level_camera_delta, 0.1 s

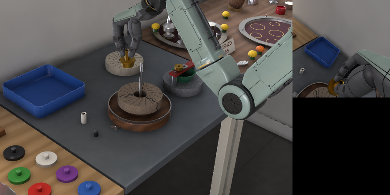R -27 635 1219, 1 100 0, -76 1 65, 4, tips 20 44 148, 31 67 150, 8 68 150, -13 52 68. Base. Camera 854, 2 55 84, 100 -4 0

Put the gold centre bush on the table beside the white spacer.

R462538503501500501496t501514496i498492497m500494497r500500500 B500500500
